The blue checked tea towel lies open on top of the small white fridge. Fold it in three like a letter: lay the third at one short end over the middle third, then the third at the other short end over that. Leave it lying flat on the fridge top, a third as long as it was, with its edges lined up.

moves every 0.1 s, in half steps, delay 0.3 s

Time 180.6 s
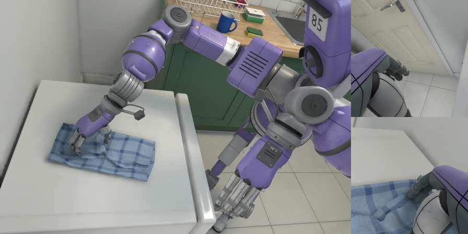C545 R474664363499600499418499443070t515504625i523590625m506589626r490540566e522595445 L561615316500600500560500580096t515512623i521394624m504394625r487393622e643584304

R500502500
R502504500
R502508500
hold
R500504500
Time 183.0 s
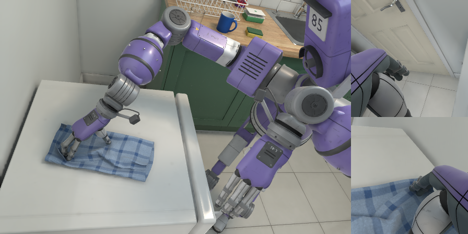C545 R472666361499600499418498443096t516483621i524608623m506610625r490540566e521595441 L561615316500600500560500580096t515512623i521394624m504394625r487393622e643584304

Rm500498500
Rt500503501m500497501
Rt500503501m500497501
Rt500503501m500496501
Rt500503501
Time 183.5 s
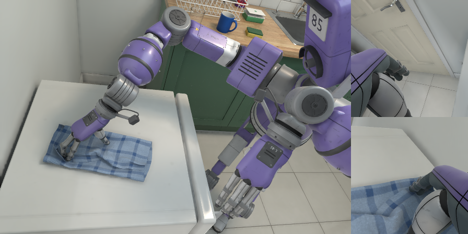C545 R471666360499600499418498443096t515487623i524606624m506609625r490540566e521595441 L561615316500600500560500580096t515512623i521394624m504394625r487393622e643584304

Rm500496501
Rm501496501
hold
Rm501496500
Rm500496500
R500504500
Rt501502500
hold
Rt500500499m500499501
R500502502t500498499
R500492502t500496498
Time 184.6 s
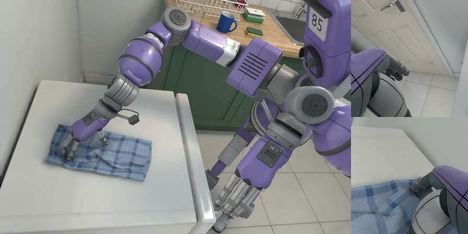C545 R471666360498600499418498443096t515488623i524606624m507605625r490540566e521595441 L561615316500600500560500580096t515512623i521394624m504394625r487393622e643584304

R500478500t500504501i500498501m500497500
R500462500t500512502i500492501m500492499
R502454498t500517503i500488501m500489499
R514462499500496500500i500488500m500488500
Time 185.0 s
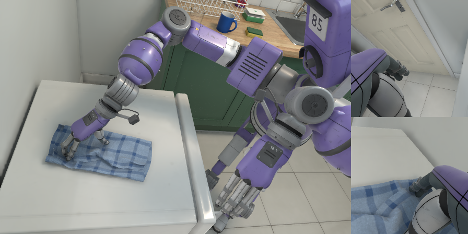C545 R471665360499600499418498443096t515486621i524606624m507605626r490540566e521594441 L561615316500600500560500580096t515512623i521394624m504394625r487393622e643584304

R531474496500490500500i500489500m500487500
R558486496500484498500i500489500m500490500
R581492493500480498500t500501498i500495500m500495500
R595496491502476498500t500502499i500496500m500497500
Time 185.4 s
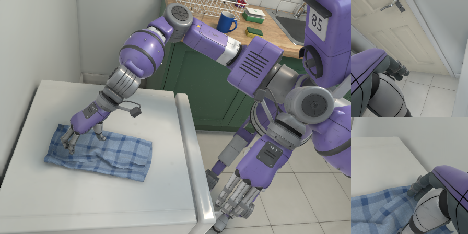C545 R472658360499600499418498442077t515502626i523593625m507593625r490540566e522592443 L561615316500600500560500580096t515512623i521394624m504394625r487393622e643584304

R597498492502476498500t500504500
R587500494500478498500t500505500
R572502495500482498500t500509500i500496500m500496500r500500499
R556502494500486498500t500502500i501500500m499500500r500500499
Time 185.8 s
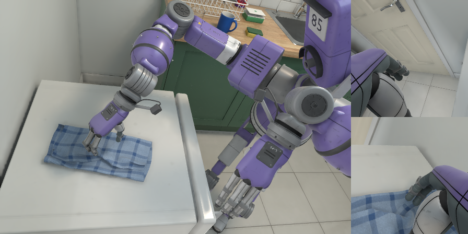C545 R487655359499600499427499432064t515506624i523584625m507584625r490540566e523592448 L561615316500600500560500580096t515512623i521394624m504394625r487393622e643584304

R542502495500490498500i500501500m500501500r500501500
R523502498t500498500i500502500r500500501
hold
hold
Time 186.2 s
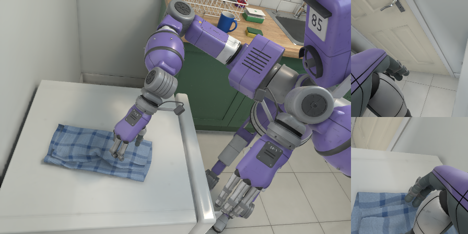C545 R503655358500600500437500422053t515513624i524581626m506581625r490540566e524593451 L561615316500600500560500580096t515512623i521394624m504394625r487393622e643584304

hold
R502498500500492500500t500505500i500495500m500495500
R506496503500484502500
R511502504498476502500t500505500i500495500m500495500
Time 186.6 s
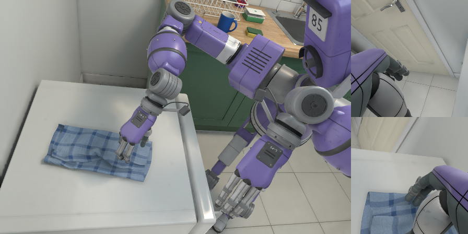C545 R506656357500600500439500421057t515511624i524583626m506583625r490540567e524593451 L561615316500600500560500580096t515512623i521394624m504394625r487393622e643584304

R517510505498470500500t500503500i500499500m500499500r500500499
R517516507498466500500t500510499i500495499m500496499r500500498
R515520507498464502500t500501500i500498500m500499500r500500499
R513524506498464502500t500508499i500495499m500495499r500500499
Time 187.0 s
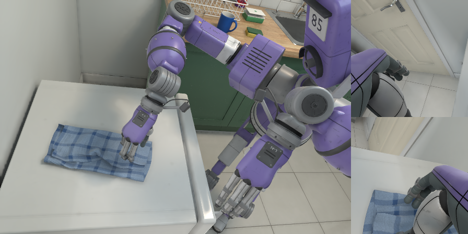C545 R508656358500600499452499412047t515516624i524578626m506578625r490540566e524595454 L561615316500600500560500580096t515512623i521394624m504394625r487393622e643584304

R509524504498466500500t500496500i500501500m500501500r500500501
R508522503500468500500i500502500
R504518503500474500500m500502501
R502514500498480500500
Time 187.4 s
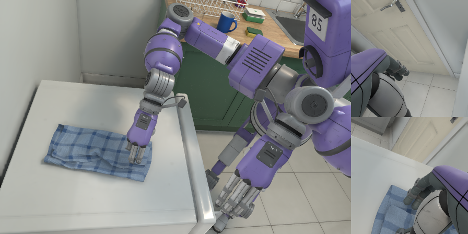C545 R511660359499600498473497404037t515522624i524574625m506574624r490540565e525598457 L561615316500600500560500580096t515512623i521394624m504394625r487393622e643584304

R502510500498486500500
R500506500500492500500
hold
hold
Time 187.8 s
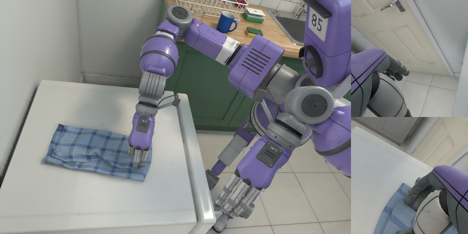C545 R512664359500600497490497401044t515517624i524576625m506576625r490540566e524599456 L561615316500600500560500580096t515512623i521394624m504394625r487393622e643584304

hold
R500502502
R502508502
R502510502
R502508500
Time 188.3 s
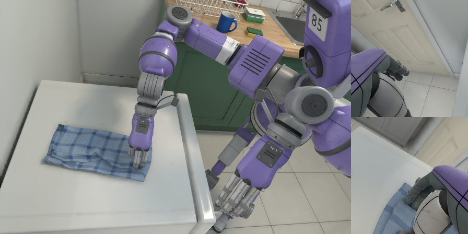C545 R512664359500600497493497400044t515517624i524576625m506576625r490540566e524599456 L561615316500600500560500580096t515512623i521394624m504394625r487393622e643584304

hold
hold
Rt500500501
hold
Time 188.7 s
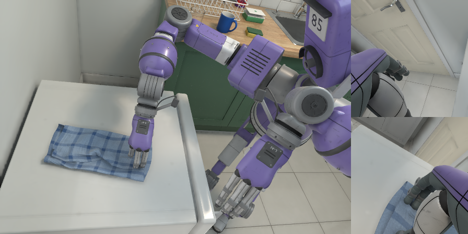C545 R512665360500600497493497400044t515517624i524576625m506576625r490540566e524600456 L561615316500600500560500580096t515512623i521394624m504394625r487393622e643584304

Rt500497501i500503501m500503500
R499504496t500496500i500504500
R499504494t500493500i500506500m500505500
R499504492t500493500i500504500m500504500
R499502494t500493500i500503500m500504500
R499502494t501492500i500503500m500504500
R499504494t501492499i500504500m500504500
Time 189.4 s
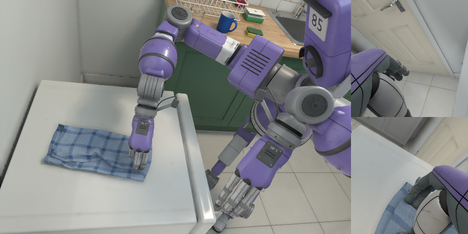C545 R512665359500600497493497400051t515514625i524581625m506580625r490540566e524599455 L561615316500600500560500580096t515512623i521394624m504394625r487393622e643584304

R497504493t501491499i500505500m500505500
R497502493
Rt501494500
R500502500t500497500
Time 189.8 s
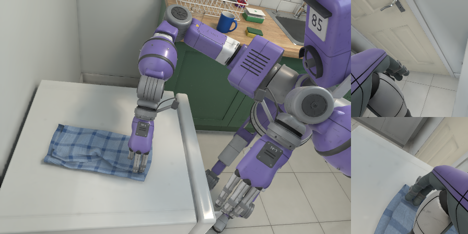C545 R512666357500600497493497400065t515506624i524586626m507585625r490540566e523598453 L561615316500600500560500580096t515512623i521394624m504394625r487393622e643584304

Rt500499500
Rt500501500m500499500
Rt500508501i500497500m500497500r500500499
Rt500514501i500495500m500494499r500500497
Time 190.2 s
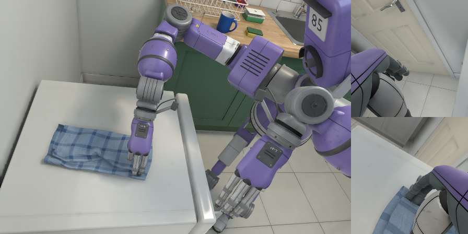C545 R512666357500600497493497400073t515500624i524588625m507588625r490540566e523597452 L561615316500600500560500580096t515512623i521394624m504394625r487393622e643584304

R500494500t500514500i500494500
R500482500t500510500m500496500r500500497
R498468498t500505500i500496500m500496501r500500497
R500456498t500495500i500502500m500503501r500500503
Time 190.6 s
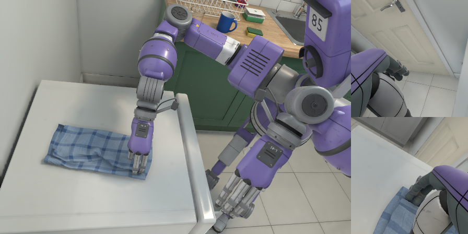C545 R512665357500600497493497400058t515511625i524584625m507583625r490540564e523597453 L561615316500600500560500580096t515512623i521394624m504394625r487393622e643584304

R492460501500502502500t500492500i500505500m500506500
R483476503t500493500
hold
hold
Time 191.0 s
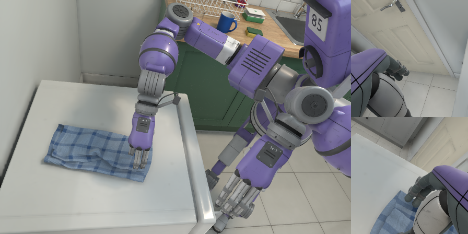C545 R512658357500600497493497400055t515512625i524583626m507582626r490540564e524597454 L561615316500600500560500580096t515512623i521394624m504394625r487393622e643584304

hold
R485496503500502500500
R466492506500504500500
R443494512500506500500
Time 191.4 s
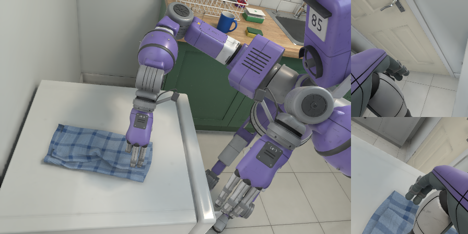C545 R510657357499600497492497400064t515507625i524586625m507587625r490540566e524596454 L561615316500600500560500580096t515512623i521394624m504394625r487393622e643584304

R428500515500508500500
R417504517500510500500
R416508517500510500500
R418512515502510500500
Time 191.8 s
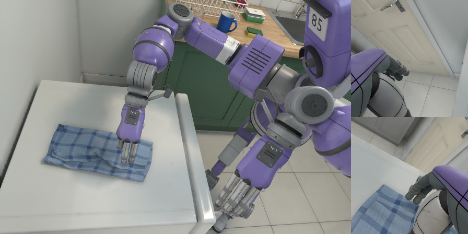C545 R501656359499600497489497401065t515507625i524586625m507587625r490540566e524596454 L561615316500600500560500580096t515512623i521394624m504394625r487393622e643584304

R422518516502510500500
R432522514500508500500
R447526511500508500500
R464526508
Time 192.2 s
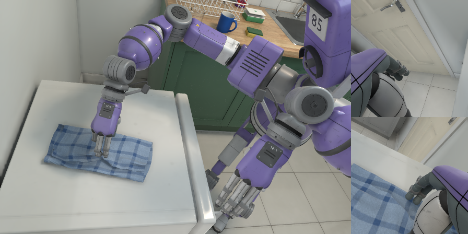C545 R484657362500600498481498402065t515507625i524586625m507587625r490540566e523597451 L561615316500600500560500580096t515512623i521394624m504394625r487393622e643584304

R479524504500504502500
R489516502
hold
hold
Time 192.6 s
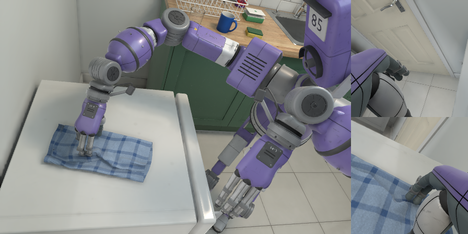C545 R474663364500600498477498403065t515507625i524586625m507587625r490540566e521598446 L561615316500600500560500580096t515512623i521394624m504394625r487393622e643584304

hold
R501500496
R502502490
R502504488
R501510492
